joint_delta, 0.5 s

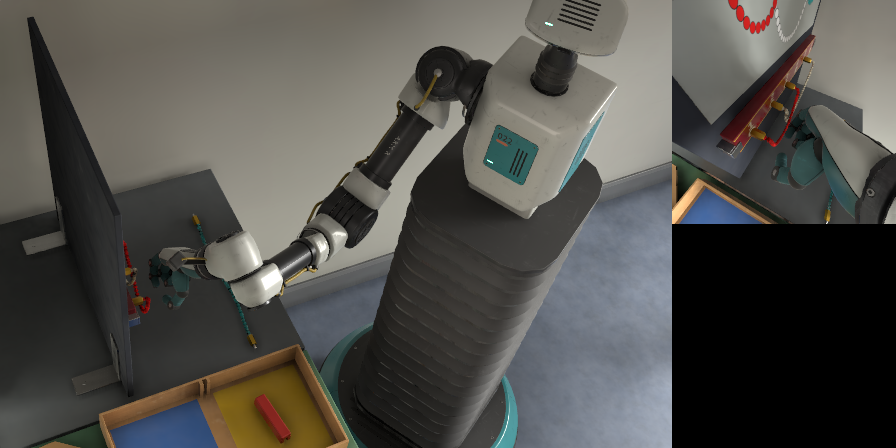R joints 38 7 73 -34 -98 111, 573 -405 214, 43 -11 -90, -39 -92 -8, 14, tips 17 27 106, 17 68 108, 7 43 74, -10 40 66, -21 39 59. Torso joints 392. Base. Camera 1317 264 1681, -58 -27 -77, -56 82 13

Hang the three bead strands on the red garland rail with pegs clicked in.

R226544781654669248500t500500500i500500500m500500500r500500500l500500500 B500500500
